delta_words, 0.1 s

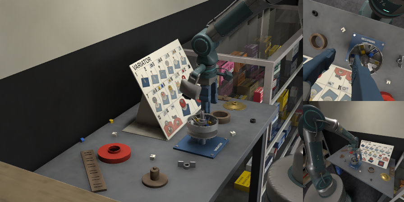R 183 592 1379, 5 99 12, -47 14 -87, 49. Base. Camera 719, 0 38 93, 100 1 0

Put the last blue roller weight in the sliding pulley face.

R left 17 up 31 near 9 ccw 4 open 1 B500500500
